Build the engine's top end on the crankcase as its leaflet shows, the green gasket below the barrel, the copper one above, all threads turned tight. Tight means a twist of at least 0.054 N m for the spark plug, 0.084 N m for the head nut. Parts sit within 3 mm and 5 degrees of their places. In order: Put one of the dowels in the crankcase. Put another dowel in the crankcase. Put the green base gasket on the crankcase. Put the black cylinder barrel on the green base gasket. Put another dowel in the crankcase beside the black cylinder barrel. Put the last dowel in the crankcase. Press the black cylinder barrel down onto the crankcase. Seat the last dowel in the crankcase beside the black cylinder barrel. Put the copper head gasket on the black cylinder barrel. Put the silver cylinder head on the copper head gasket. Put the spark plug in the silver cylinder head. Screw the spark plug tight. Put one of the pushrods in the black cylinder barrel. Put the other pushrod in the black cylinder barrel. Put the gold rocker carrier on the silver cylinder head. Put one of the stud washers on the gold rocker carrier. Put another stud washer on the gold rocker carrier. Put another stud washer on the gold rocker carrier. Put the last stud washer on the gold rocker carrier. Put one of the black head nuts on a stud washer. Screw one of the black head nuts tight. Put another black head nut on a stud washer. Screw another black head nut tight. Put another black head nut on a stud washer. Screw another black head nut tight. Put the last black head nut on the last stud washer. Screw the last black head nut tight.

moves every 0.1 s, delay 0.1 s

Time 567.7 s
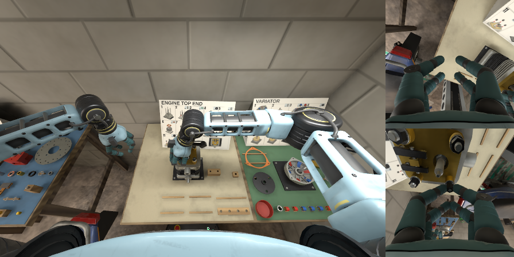C551 R480625311467594499505500400008t518489630i519512630m481506628r481495628e574565302 L426618319500600500590500544019t519518631i519483631m481483631r481517631e376555262 E500552

R505499506500579501500e483507502
R504499503500553501500t500506497i500490496m500494497r500506497e486506502
R501499500500507501500t500499500i500499500m500500499r500501500e497498501
R498499496500464501500t500498500i500502500m500502500r500498500
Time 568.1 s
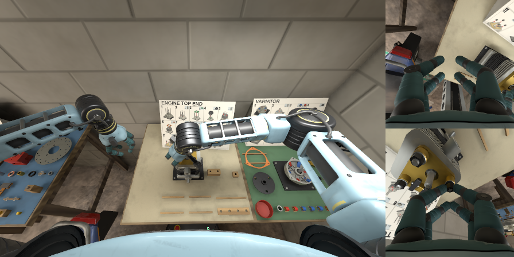C551 R481625314476594524429500429008t518489630i519513631m481506628r481495628e571566302 L426618319500600500590500544019t519518631i519483631m481483631r481517631e376555262 E500552

R498499494500439500500t500497500i500504500m500504500r500496500
R498499492500430500500
R499499492500428501500
R500499491500427501500
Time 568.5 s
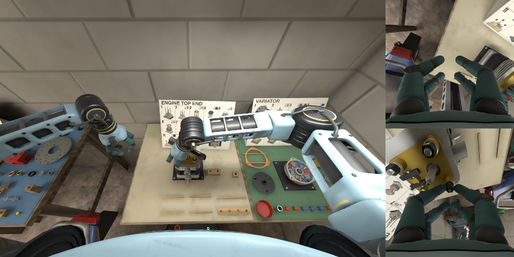C551 R480625312468594509473500404015t518485631i519516631m481510628r481492628e574563302 L426618319500600500590500544019t519518631i519483631m481483631r481517631e375555262 E500552

R502499492500426501500r500498501
R504499492500426501500t500499500m500503501r500495501
R506499493500426501500m500505502r500494502
R507499493499426501500r500494502
